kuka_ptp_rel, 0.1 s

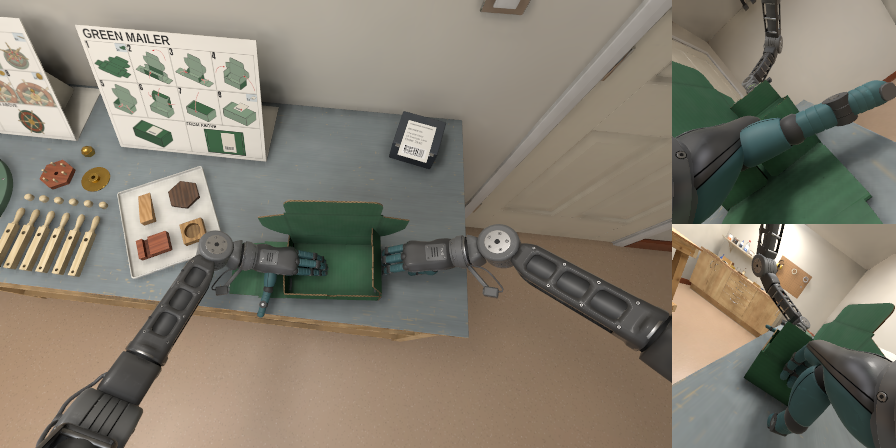R joints 30 57 -68 97 121 -41 -89, 391 -147 875, 1 34 -94, 3 94 34, 49, tips 15 13 124, 21 80 125, 4 74 124, -13 81 122. L joints 7 22 -26 76 93 -69 -101, 402 82 805, 1 -47 -88, 7 88 -47, 89, tips 122 -3 32, 17 -106 124, 5 -107 125, -12 -102 121. Torso joints 639. Base. Head 0 69. Camera 217 0 1618, 36 0 -93, 0 -100 0

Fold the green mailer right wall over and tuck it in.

R: PTP_REL {A1 -0.24, A2 0.04, A3 0.39, A4 0.08, A5 0.55, A6 0.00, A7 -0.34}
R: GRIP(53.2)
L: GRIP(73.8)
